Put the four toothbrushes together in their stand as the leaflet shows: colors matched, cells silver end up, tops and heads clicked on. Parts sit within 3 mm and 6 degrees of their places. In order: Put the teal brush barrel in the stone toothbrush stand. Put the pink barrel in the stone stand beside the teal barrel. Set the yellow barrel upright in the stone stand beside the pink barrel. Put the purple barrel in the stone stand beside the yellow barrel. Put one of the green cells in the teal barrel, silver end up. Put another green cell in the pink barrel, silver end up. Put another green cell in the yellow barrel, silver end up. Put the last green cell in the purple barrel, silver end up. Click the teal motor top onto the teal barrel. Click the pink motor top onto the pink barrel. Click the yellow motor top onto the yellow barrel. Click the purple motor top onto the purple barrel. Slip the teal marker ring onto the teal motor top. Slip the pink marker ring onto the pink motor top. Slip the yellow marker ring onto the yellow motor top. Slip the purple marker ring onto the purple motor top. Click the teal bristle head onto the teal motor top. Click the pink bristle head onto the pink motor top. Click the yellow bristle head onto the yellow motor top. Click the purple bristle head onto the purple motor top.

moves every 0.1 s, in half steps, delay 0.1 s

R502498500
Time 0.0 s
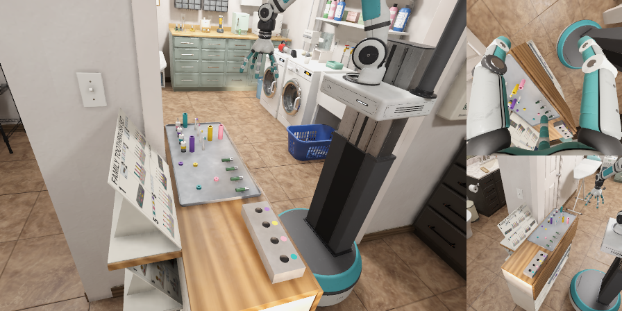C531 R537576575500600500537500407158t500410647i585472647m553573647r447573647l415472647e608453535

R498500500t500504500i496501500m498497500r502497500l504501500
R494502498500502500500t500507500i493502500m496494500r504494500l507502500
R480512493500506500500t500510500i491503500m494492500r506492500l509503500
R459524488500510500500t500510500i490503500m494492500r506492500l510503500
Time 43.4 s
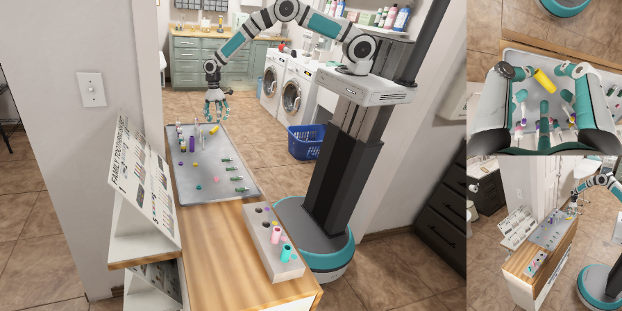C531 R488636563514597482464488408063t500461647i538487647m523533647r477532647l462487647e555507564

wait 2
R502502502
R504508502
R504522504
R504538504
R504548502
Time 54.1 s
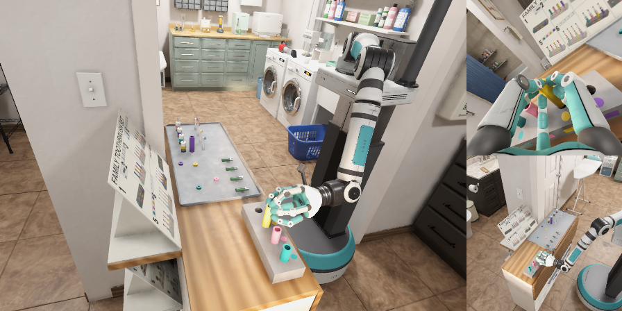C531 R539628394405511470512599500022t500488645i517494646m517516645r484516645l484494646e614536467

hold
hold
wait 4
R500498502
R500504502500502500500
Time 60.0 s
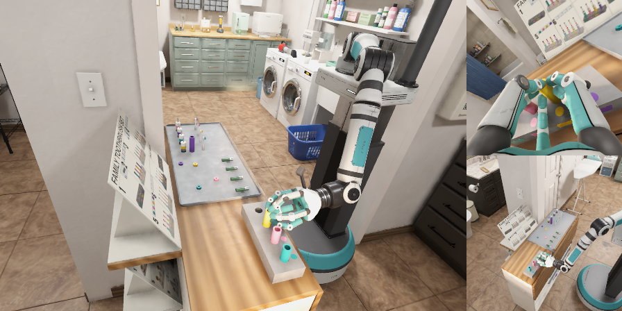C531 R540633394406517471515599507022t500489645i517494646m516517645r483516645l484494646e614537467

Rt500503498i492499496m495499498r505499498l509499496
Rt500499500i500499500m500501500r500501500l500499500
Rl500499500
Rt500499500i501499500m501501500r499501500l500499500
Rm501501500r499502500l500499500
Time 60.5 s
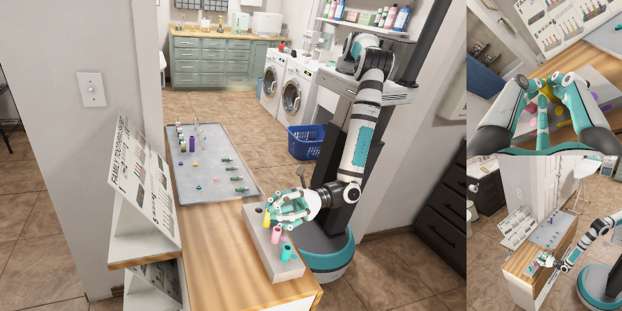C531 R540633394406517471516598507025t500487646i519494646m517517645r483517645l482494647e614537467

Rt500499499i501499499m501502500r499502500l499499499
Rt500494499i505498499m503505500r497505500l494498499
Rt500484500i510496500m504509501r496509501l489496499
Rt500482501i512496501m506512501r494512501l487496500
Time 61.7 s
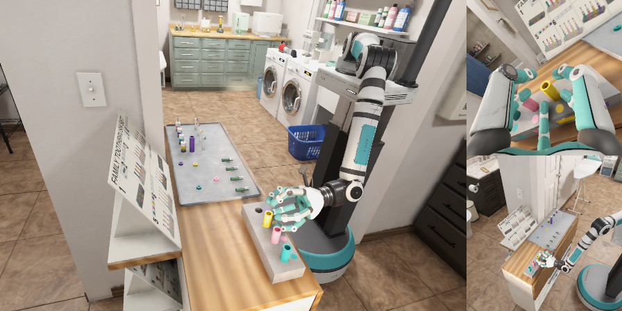C531 R543632395406517471516598507061t500466646i533490646m523532647r475535647l468489646e615535467

R531456510m499498499r501498500
R515462509m498497499r502495499
R506476506m498497500r503494499
R502488502r503495499
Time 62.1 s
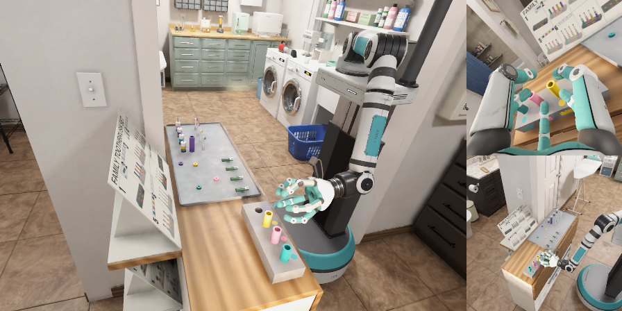C531 R548624397406517471516598507059t500466646i533490646m522530646r476534647l468489646e619526467

Rr502496500
Rr502497500
Rr502497500
Rr500500501
R500498506t500503500i497501500m498497500r501498500l503501500
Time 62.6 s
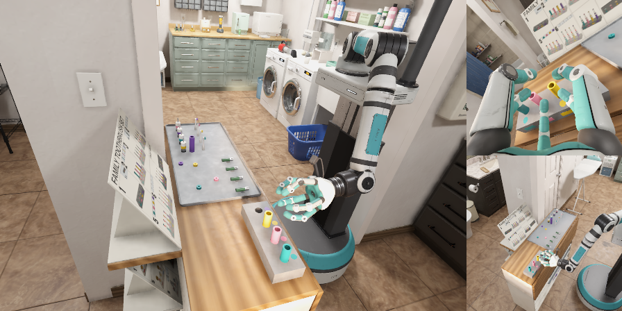C531 R548623397406517471516598507053t500466646i533490646m520528646r479529646l468489646e619525467

R497498510500502498500t500505500i496501500r503496500l504501500
R483496525498510496500i496501500m497496500
R467494546494520492500t500504500i496501500m497496500r503496500l504501500
R454496565489530489500i496501500r503496500l503501500
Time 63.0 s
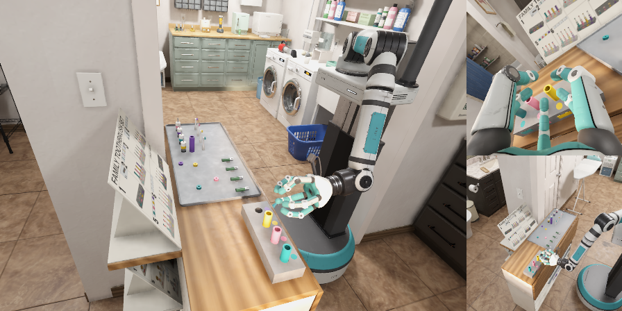C531 R546624400405519476518598505045t500471646i529491646m518525646r481526646l472490646e618524467

R445494577483540485500t500499500i499500500m500499500r501498500l500501500
R441494582479544485500t500504498i495501498m497496498r503496498l504502498
R443494580475548485500t500501500i499500500m499499500r501499500l501500500
R446494573473550486500i497501499m498498499r502498499l502501499
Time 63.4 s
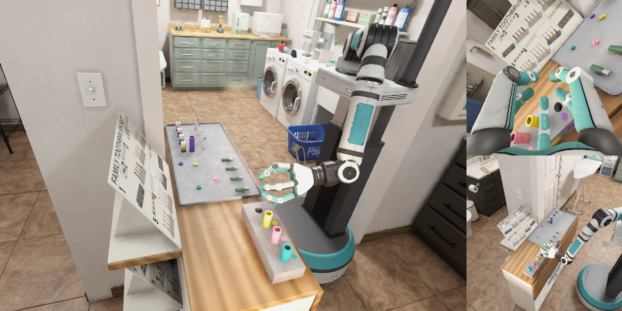C531 R533623417404528502528595485038t500473646i525492646m516522646r484522646l474492645e611520469

R448494569471548486500t500504499i493502498m496495498r504494498l506502498
R452494565469548486500t500509496i487504494m492489494r508489494l513504494
R454494561469548488500t500499500i502500501m501502501r499501501l498499501
R455494559469548490500t500496502
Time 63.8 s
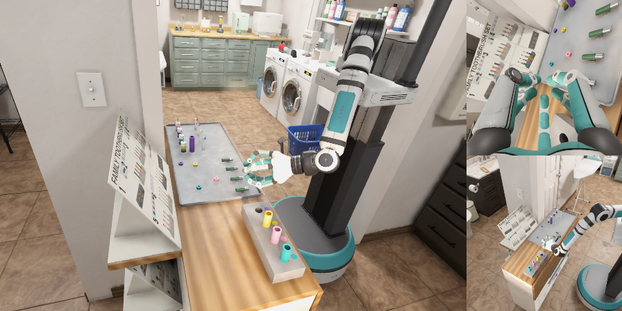C531 R521623432414542528527585454023t500479644i517494643m511515643r489516643l482494642e603517473

R457494559469546490500l492497504
R459494557469546492500
R459494557467548492500i502499501m501501501
R459494557467548492500
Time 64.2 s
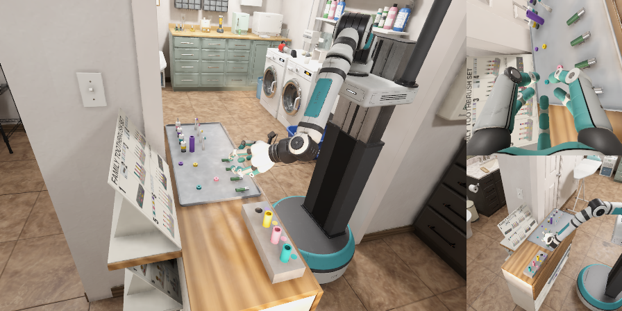C531 R512623445431557544511569429037t500473647i525492646m515522646r484522646l475492646e594515478

R459494557470548494500
R459494555470546494500
R459494555468546494500
R461494556468548494500
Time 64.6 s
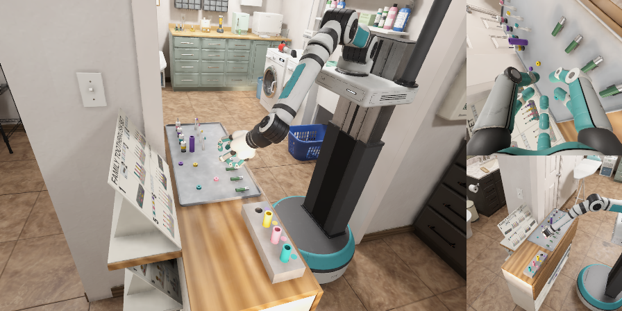C531 R503623457452572550485550415038t500473647i526492647m516522647r484522646l475491646e584513485

R461494556470548496500
R459494557470548496500
R457496559470548496500
R458496561470548496500
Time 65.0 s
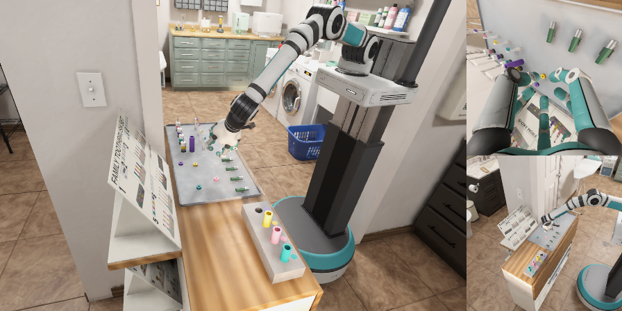C531 R493622470475586544451528418038t500473647i526492647m516522647r484522646l475491646e573511497

R460496561470548498500
R458494563470548498500
R456494567470548498500
R454496569470550500500
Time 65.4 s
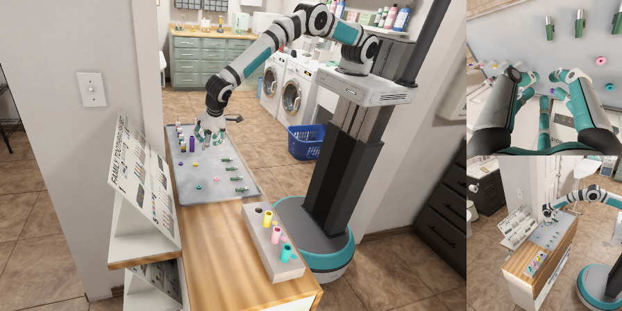C531 R484622481490594532427515434038t500473647i526492647m516522647r484522646l475491646e566511506

R452496571472550500500
R449498577472548500500
R445498581470548502500
R450508575474542502500
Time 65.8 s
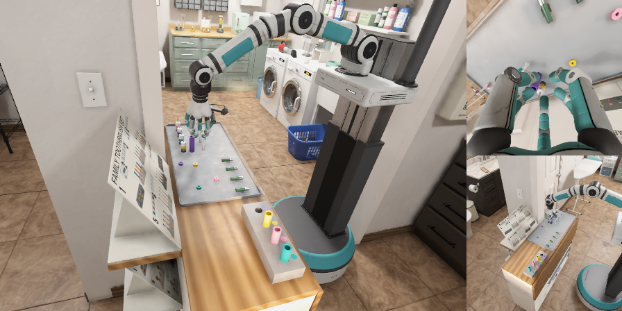C531 R473622496499599512407504464038t500473647i526492647m516522647r484522646l475491646e559512520

R463526558482532501500
R480530535490520501500
R493520514
R500508502498502502500
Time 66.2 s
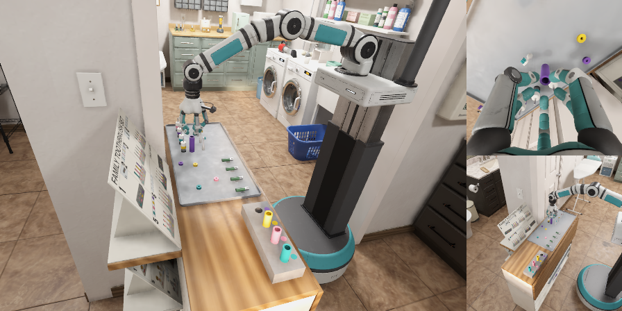C531 R465627506501600500401501484038t500473647i526492647m516522647r484522646l475491646e554519530

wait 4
R502498502
hold
R504498500
hold
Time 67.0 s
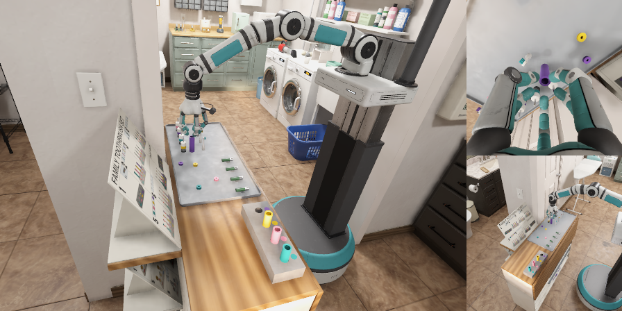C531 R465628506500600500401500485038t500473647i526492647m516522647r484522646l475491646e554519530

hold
hold
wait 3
R502504502
R500512500
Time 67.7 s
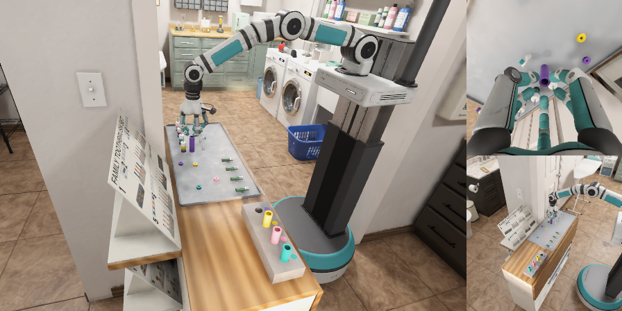C531 R465628506500600500401500485038t500473647i526492647m516522647r484522646l475491646e554519530

R500528500
R502540500
R502532500
R502516502
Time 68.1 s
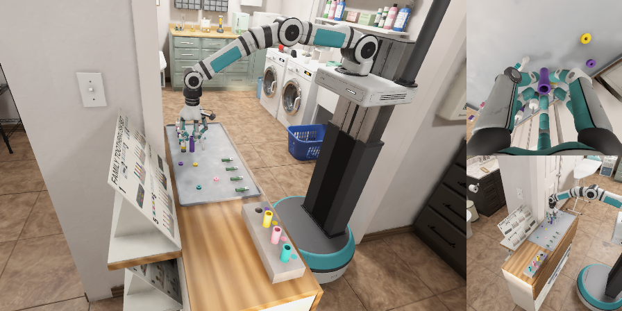C531 R465635505500600500401500485038t500473647i526492647m516522647r484522646l475491646e553524529

hold
hold
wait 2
Rt500502500i498501500m499498500r501499500l501501500
Rt500505500i495502500m497496500r503497500l504502500
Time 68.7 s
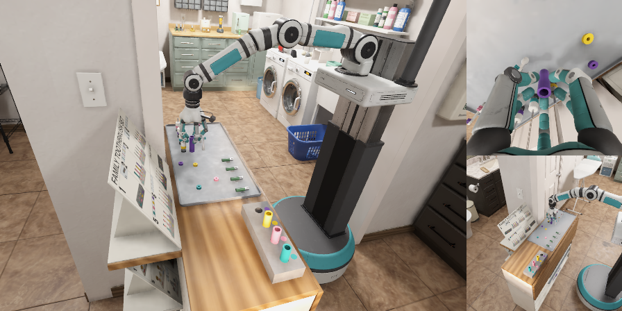C531 R465637505500600500401500485038t500473647i526492647m516522647r484522646l475491646e553526529

Rt500505500m497496500
Rt500505500i495502500m497496500r503496500l504501500
Rt500505500i495502500m497495500r502496500l504501500
Rt500505500i495501500m497495500r502496500l504501500
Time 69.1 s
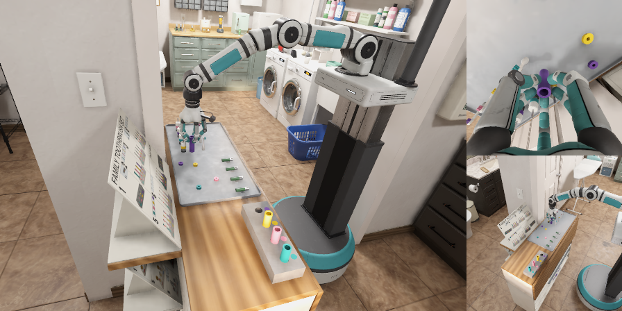C531 R465637505500600500401500485026t500480647i520494647m512517647r487518646l479493646e553526529

Rt500505500i494501500m497495500r503496500l504501500
Rt500505500i494502500m496495500r503496500l504501500
Rt500500499i494502500m499499499r501500500l501500500
R502500502t500505497i494502496m495494496r504495497l506502497
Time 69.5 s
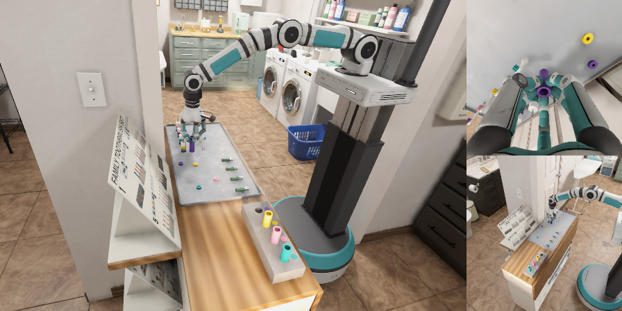C531 R465636505500600500401500485020t500483648i516495648m511515648r488516647l481494647e553526529

Rt500511493i486505490m490487490r509488491l514505491
Rt500516491i480507485m486480485r514481486l522507486
Rt500516491i479507486m486480485r514481486l522507486
R502492502
